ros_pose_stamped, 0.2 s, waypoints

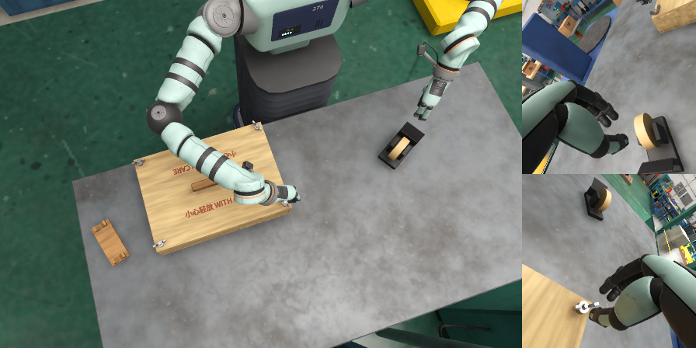R 524 -196 994, 0 0 -100, 22 97 0, 21, tips 13 23 105, 18 56 106, 3 56 105. L 411 245 1082, 0 0 -100, -82 58 0, 21, tips 13 -23 104, 18 -56 105, 3 -56 105. Base. Camera 772 -355 2091, -29 10 -95, 30 95 1
right_pose: {position: {x: 0.5236, y: -0.1965, z: 0.9939}, orientation: {x: -0.112, y: -0.994, z: -0.001, w: 0.001}}
right_gripper: {position: 0.0208}
right_thumb: {thumb_x: 0.0129, thumb_y: 0.0227, thumb_z: 0.1048}
right_index: {index_x: 0.0178, index_y: 0.0561, index_z: 0.1056}
right_middle: {middle_x: 0.0030, middle_y: 0.0560, middle_z: 0.1053}
left_pose: {position: {x: 0.4111, y: 0.2447, z: 1.0821}, orientation: {x: -0.459, y: 0.889, z: 0.001, w: 0.000}}
left_gripper: {position: 0.0208}
left_thumb: {thumb_x: 0.0130, thumb_y: -0.0228, thumb_z: 0.1040}
left_index: {index_x: 0.0176, index_y: -0.0561, index_z: 0.1055}
left_middle: {middle_x: 0.0033, middle_y: -0.0562, middle_z: 0.1052}
base: {forward: 0.0000, left: 0.0000, turn_left: 0.000}

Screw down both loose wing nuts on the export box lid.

right_pose: {position: {x: 0.5233, y: -0.1936, z: 0.9948}, orientation: {x: -0.112, y: -0.994, z: 0.000, w: 0.001}}
right_gripper: {position: 0.0206}
right_thumb: {thumb_x: 0.0135, thumb_y: 0.0227, thumb_z: 0.1049}
right_index: {index_x: 0.0178, index_y: 0.0565, index_z: 0.1049}
right_middle: {middle_x: 0.0032, middle_y: 0.0552, middle_z: 0.1054}
left_pose: {position: {x: 0.4107, y: 0.2478, z: 1.0816}, orientation: {x: -0.459, y: 0.889, z: 0.001, w: 0.000}}
left_thumb: {thumb_x: 0.0128, thumb_y: -0.0233, thumb_z: 0.1040}
left_index: {index_x: 0.0176, index_y: -0.0556, index_z: 0.1054}
left_middle: {middle_x: 0.0034, middle_y: -0.0558, middle_z: 0.1051}
